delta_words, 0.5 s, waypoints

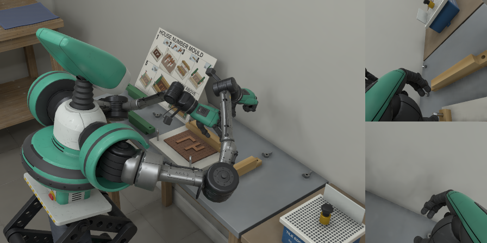R 211 894 1446, -2 96 29, 83 -15 54, 42, tips 15 18 124, 24 75 126, 6 75 125, -10 40 66, -21 39 60. L 119 968 1390, 34 91 23, -83 18 53, 44, tips 15 -18 124, 24 -76 125, 6 -77 125, -10 -40 66, -21 -39 60. Base. Camera 1089, 0 55 84, 100 0 0

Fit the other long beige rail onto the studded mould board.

R right 0 open 1t500500500i500500500m500500500r500500500l500500500 L right 65 down 50 near 81 tipaway 13 cw 18 tipleft 2t500500500i500500500m500500500r500500500l500500500 B500500500
